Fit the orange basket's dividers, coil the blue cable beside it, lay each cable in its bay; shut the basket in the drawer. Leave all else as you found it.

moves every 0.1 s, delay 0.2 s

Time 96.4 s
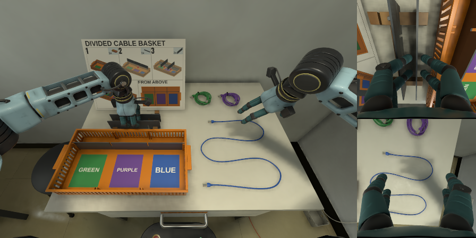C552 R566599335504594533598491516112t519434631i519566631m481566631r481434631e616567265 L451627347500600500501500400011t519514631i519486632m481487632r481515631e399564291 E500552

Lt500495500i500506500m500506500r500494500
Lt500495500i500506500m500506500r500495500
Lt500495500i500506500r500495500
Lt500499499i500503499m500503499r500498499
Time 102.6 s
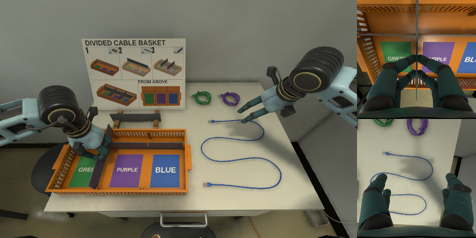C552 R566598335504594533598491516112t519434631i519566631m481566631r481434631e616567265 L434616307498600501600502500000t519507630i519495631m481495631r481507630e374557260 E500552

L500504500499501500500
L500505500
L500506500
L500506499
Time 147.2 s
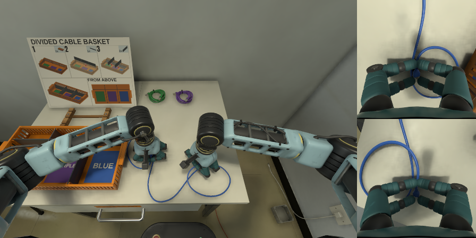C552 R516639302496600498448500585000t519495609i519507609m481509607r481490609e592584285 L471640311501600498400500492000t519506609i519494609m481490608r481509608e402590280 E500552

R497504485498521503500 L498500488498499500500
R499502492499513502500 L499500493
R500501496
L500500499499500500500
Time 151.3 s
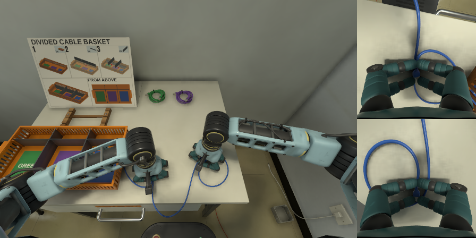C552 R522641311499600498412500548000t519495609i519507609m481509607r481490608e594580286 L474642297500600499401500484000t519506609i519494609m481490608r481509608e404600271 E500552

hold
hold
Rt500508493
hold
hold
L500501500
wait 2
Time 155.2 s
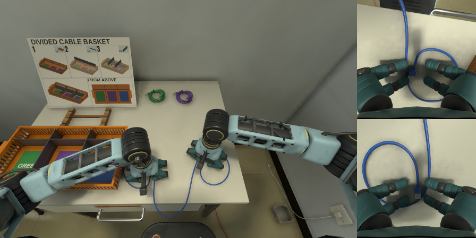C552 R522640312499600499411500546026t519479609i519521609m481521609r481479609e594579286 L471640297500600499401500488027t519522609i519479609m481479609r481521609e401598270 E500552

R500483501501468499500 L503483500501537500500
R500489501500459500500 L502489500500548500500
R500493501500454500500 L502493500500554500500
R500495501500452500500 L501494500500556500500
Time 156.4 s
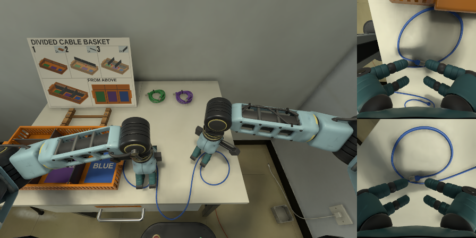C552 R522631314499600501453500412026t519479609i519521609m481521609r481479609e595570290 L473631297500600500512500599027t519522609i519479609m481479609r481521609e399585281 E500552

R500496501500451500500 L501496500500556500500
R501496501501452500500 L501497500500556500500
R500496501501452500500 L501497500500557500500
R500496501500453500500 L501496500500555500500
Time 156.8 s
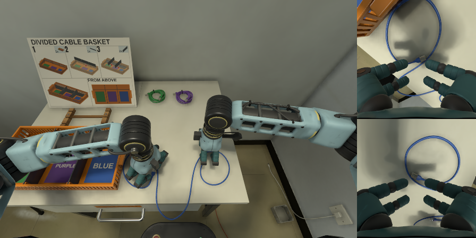C552 R522630314499600500512500401026t519479609i519521609m481521609r481479609e595568290 L473630298500600500573500568027t519522609i519479609m481479609r481521609e399581284 E500552

R500497501500459500500 L501497500500547500500
R501498501500469500500 L501497500500536500500
R500499500500482500500e500494502 L501498500500522500500
R500499500500492500500 L500499499
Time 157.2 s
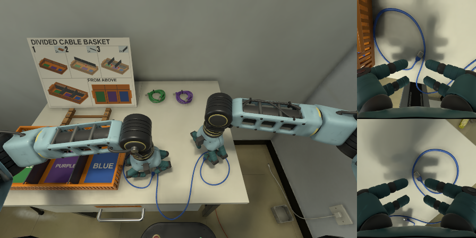C552 R522629315499600500559500419026t519479609i519521609m481521609r481479609e595566291 L474629298500600500599500515027t519522609i519479609m481479609r481521609e399577285 E500552

hold
hold
hold
R502504500499500501500t500496501i500504501m500505501r500496501 L502504503498501500500t500504501i500496501m500496501r500504501
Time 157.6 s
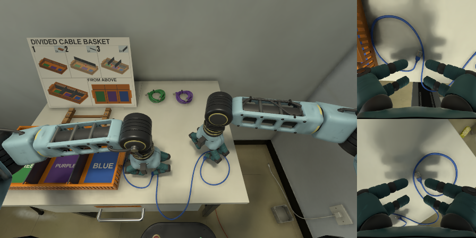C552 R522629315499600499565500424026t519479609i519521609m481521609r481479609e594565291 L474628298500600500600500506027t519522609i519479609m481479609r481521609e399577286 E500552

R505508502498500503500 L504509507496502499500
R507514504497500504500t500496500r500496500 L507515511494504499500
R508517505496500505500 L508518513493505499500r500502500
R507519504496500504500i500501500 L506519510494504500500
R505519502498500503500 L504519507
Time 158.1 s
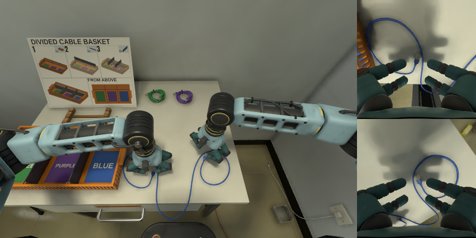C552 R524632316496600497565500424033t519475610i519524610m481525610r481475610e596566290 L475632301500600494600500502034t519525610i519475610m481475610r481524610e401578287 E500552

R503517500 L502517503499501500500
R501514499500500501500 L500515500
R500511499 L500511499
R499508499 L500508499
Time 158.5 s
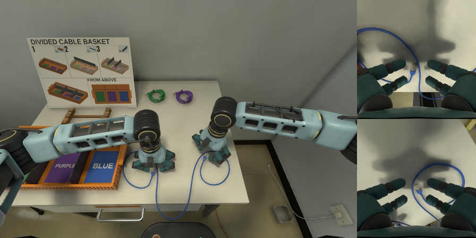C552 R525639317493600493565500424034t519475610i519525610m481526610r481475610e597569288 L477639303500599490600500499034t519525610i519475610m481475610r481525610e404581287 E500552

R500505499 L500505499
R500502499
hold
hold
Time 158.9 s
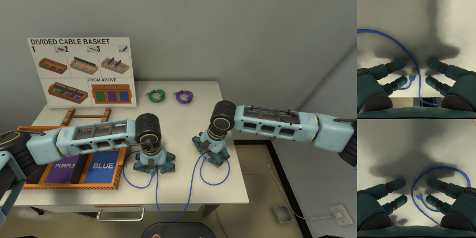C552 R525642317492599493565500424034t519475610i519525610m481526610r481475610e597570288 L477642303500599490600500499034t519525610i519475610m481475610r481525610e404581287 E500552

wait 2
Rt500505499i500496499m500496499r500505499 Lt500496499i500504499m500504499r500496499
hold
Rt500505500i500496500r500505500 Lt500495499i500504499m500505499r500496499
Rt500505500i500495500m500495500r500505500 Lt500495500i500505500m500505500r500495500
Rt500505500i500495500m500495500r500505500 Lt500495500i500505500m500505500r500495500
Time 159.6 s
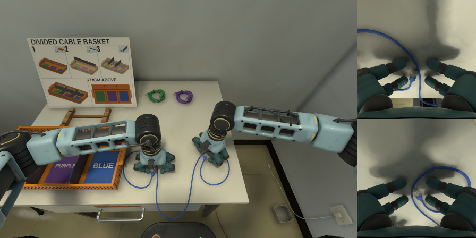C552 R525642317492599493565500424026t519479609i519522609m481522609r481479609e597570288 L477642303500599490600500499027t519522609i519478609m481478609r481522609e404581287 E500552

Rt500505500i500495500m500495500r500505500 Lt500495500i500505500m500505500r500495500
Rt500505500i500495500m500495500r500505500 Lt500495500i500505500m500505500r500495500
Rt500505500i500495500m500495500r500505500 Lt500495500i500505500m500505500r500495500
Rt500505500i500495500m500495500r500505500 Lt500495500i500505500m500505500r500495500
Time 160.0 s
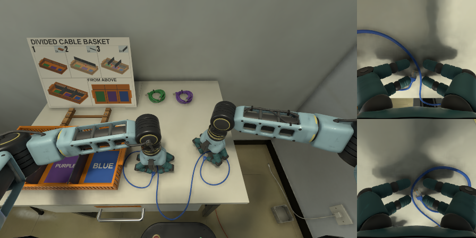C552 R525642317492599493565500424016t519484609i519517609m481518609r481484609e597570288 L477642303500599490600500499017t519516609i519483609m481483609r481517609e404581287 E500552

Rt500505500i500495500m500495500r500505500 Lt500495500i500505500m500505500r500495500
Rt500505500i500495500m500495500r500505500 Lt500495500i500505500m500505500r500495500
Rt500505500i500495500m500495500r500505500 Lt500495500i500505500m500505500r500495500
Rt500505500i500495500m500501500r500500499 Lt500495500i500505500m500499500r500500499
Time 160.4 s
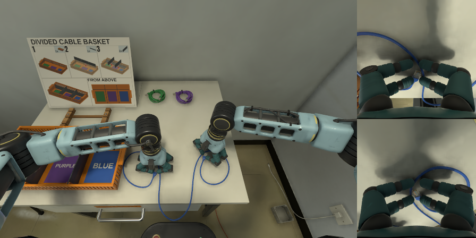C552 R525642317492599493565500424005t519491609i519511609m481512609r481489609e597570288 L477642303500599490600500499005t519510609i519488609m481489609r481511609e404581287 E500552

Rt500505500i500495500m500501499r500500499 Li500505500r500500499
Rt500505500i500495500 Lt500495500i500505500m500499499
Rt500501499i500494499 Lt500495500i500505500
R500502499t500500499 Li500506499
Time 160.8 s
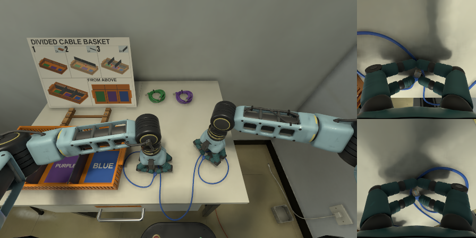C552 R525641317492599493565500424000t519495610i519508610m481512609r481490609e597570288 L477642303500599490600500499000t519506609i519493610m481489609r481511609e404581287 E500552

Ri500493498 Lt500500499i500507498
R500502500t500504498i500496497m500497499r500503499 Lt500498498i500503497m500501500r500499500
Rt500507495i500492493m500493495r500507495 Lt500495496i500507494m500505497r500495497
Rt500510493i500488489m500489492r500511492 L500502500t500491494i500511491m500509494r500491494
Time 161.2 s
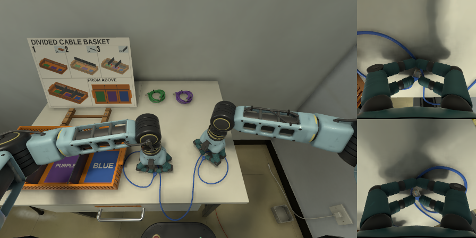C552 R525641318492600494565500424000t519494610i519506611m481512609r481490609e596570289 L477641304500600490600500499000t519505611i519493611m481488609r481511609e404581287 E500552

Lt500490492i500514488m500511492r500489491
Lt500491493m500508494r500492494
Lm500506496
L500501499i500513489r500494496
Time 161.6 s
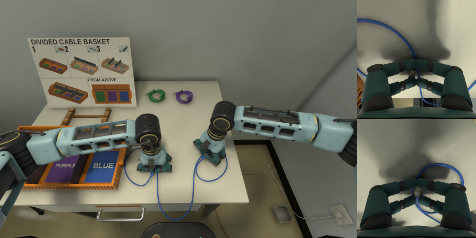C552 R525642318492599494565500424000t519496609i519506610m481511608r481492608e597570288 L477642304500600490600500499000t519504609i519494610m481494605r481505605e404581287 E500552

hold
hold
hold
hold
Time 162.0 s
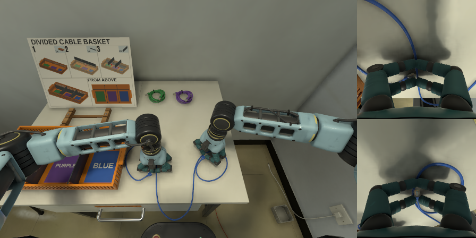C552 R525642318492599493565500424000t519496609i519506610m481511608r481492608e597570288 L477642304500600490600500499000t519504609i519494610m481494605r481505605e404581287 E500552

hold
hold
hold
Lt500493495i500511491m500504497r500496497
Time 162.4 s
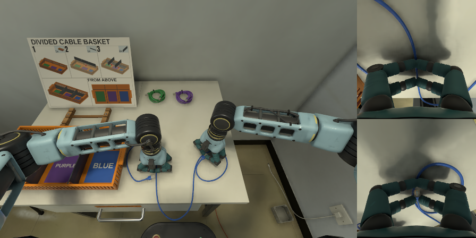C552 R525642318492599493565500424000t519496609i519506610m481511608r481492608e597570288 L477642304500600490600500499000t519504609i519494610m481494605r481505606e404581287 E500552

Lt500502497i500502495m500498500r500503500
Lt500511500i500491499m500490503r500511503
Lt500514500i500487499m500487503r500513503
Lt500512501i500488501m500489503
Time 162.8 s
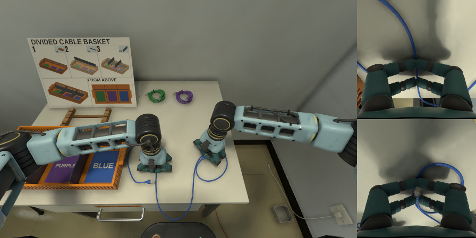C552 R525642318492599493565500424000t519496609i519506610m481511608r481492608e597570288 L477642303500600490600500499000t519505608i519493609m481493606r481507606e404582287 E500552

Li500493501
Lr500503501
hold
hold
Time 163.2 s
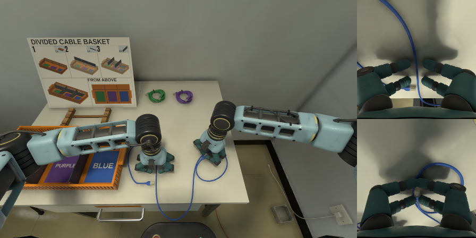C552 R525642317492599493565500424000t519496609i519506610m481511608r481492608e597570288 L477642303500599490600500499022t519519609i519481609m481481609r481519609e404582287 E500552

hold
R500498499 L500491499502500500500
R500495499 L499482499504503500500
R500492499 L495478495506515499500
R500492499m500494496r500506496 L492481489506529499500
R500493499 L488486485505540499500
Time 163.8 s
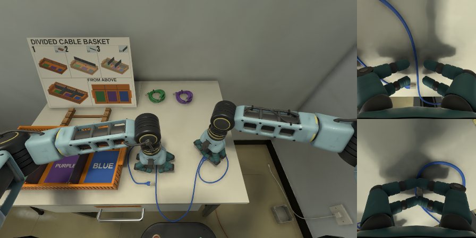C552 R525641317492599493565500424000t519496609i519506610m481507605r481496605e597570288 L476638303500600493600500497022t519519609i519481609m481481609r481519609e402579287 E500552

R499494499 L488490484504542499500
Ri500487490 L491494489502530499500
L496497494
L499499498500505500500
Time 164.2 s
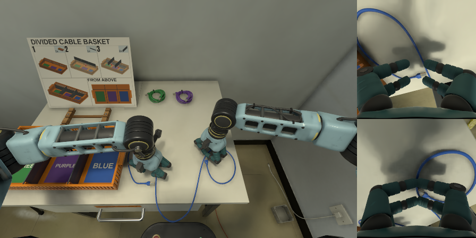C552 R525638317492599494565500424000t519496609i519506610m481507606r481496605e597569288 L472633299500600500586500450022t519519609i519481609m481481609r481519609e397575285 E500552

hold
hold
hold
hold
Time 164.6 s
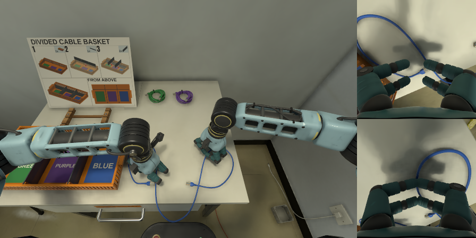C552 R525638317492599493565500424000t519496609i519506610m481507606r481496605e597569288 L472633298500600500584500446022t519519609i519481609m481481609r481519609e397575285 E500552

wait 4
R501503499501500499500t500507495i500489491m500495497r500504497 L503501502500487500500t500501500i500499500m500499500r500501500
R501505499502499497500t500498497i500498495m500502499r500497500 L506503506500475500500
R500506500503498496500t500489500i500510499m500510503r500487503 L508504508500467500500
R500505500504498496500t500486500i500515500m500514503r500484503 L508505508500465500500
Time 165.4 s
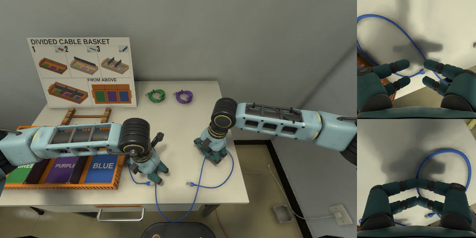C552 R525639317494600494565500424000t519495609i519506609m481507606r481495606e597569289 L473633299500600500591500458023t519520609i519481609m481480609r481520609e398576286 E500552

R500504499504497496500 L508506509500465500500
R500502499504497496500t500492501 L507507509500467500500
R500501499503497497500t500496500 L504505506500477500500
L502502502
